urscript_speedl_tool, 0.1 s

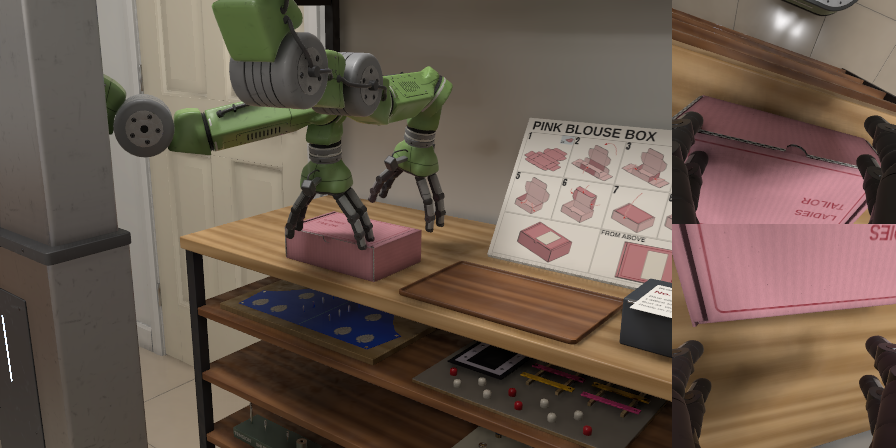R 138 395 1482, -13 97 23, -73 -25 64, 126, tips 18 -74 146, 18 75 146, -18 75 146, -18 -74 147. L -19 406 1351, 2 99 14, -91 -3 41, 126, tips 19 74 147, 18 -74 146, -18 -75 146, -18 74 146. Base. Camera 1266, 0 28 96, 100 1 0

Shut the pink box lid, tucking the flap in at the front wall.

speedl(in_tool([0.004, -0.136, -0.145, 0.32, -0.15, 0.31]), a=5) # right
rq_move(0) # right
set_thumb([0.000, 0.000, 0.000]) # right
set_index([0.000, 0.000, 0.000]) # right
set_middle([0.000, 0.000, 0.000]) # right
set_ring([0.000, 0.000, 0.000]) # right
speedl(in_tool([-0.006, 0.002, -0.097, 0.47, 0.10, -0.04]), a=5) # left
rq_move(0) # left
set_thumb([0.000, 0.000, 0.000]) # left
set_index([0.000, 0.000, 0.000]) # left
set_middle([0.000, 0.000, 0.000]) # left
set_ring([0.000, 0.000, 0.000]) # left
set_base([0.000, 0.000, 0.00])
